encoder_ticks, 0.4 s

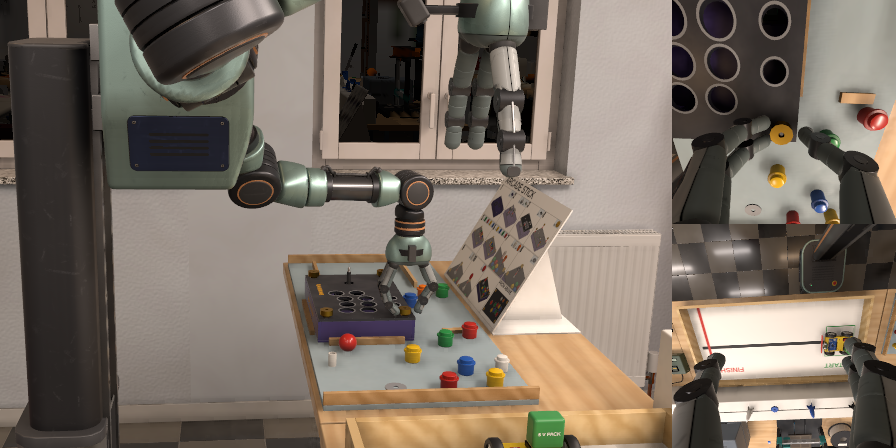R joints 28 97 125 -67 109 127, 330 -399 534, 0 0 -100, 0 100 0, 126, tips 0 -75 146, 12 74 147, -12 74 147. L joints 10 36 74 36 -87 170, 453 495 80, 0 0 -100, 100 -1 0, 30, tips 0 24 145, 12 -23 146, -12 -23 147. Torso joints 906. Base. Camera 101 -1175 649, 12 97 -23, 99 -12 2
2371,3157,3474,1285,3286,3496,126,0,-75,146,12,74,147,-12,74,147,2161,2461,2888,2458,1061,3978,30,0,24,145,12,-23,146,-12,-23,147,906,0,0,2048

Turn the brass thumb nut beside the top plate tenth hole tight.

2368,3163,3474,1287,3280,3494,126,0,-75,146,12,74,147,-12,74,147,2162,2460,2887,2456,1060,3939,2,0,14,145,12,-13,147,-12,-12,147,906,0,0,2048
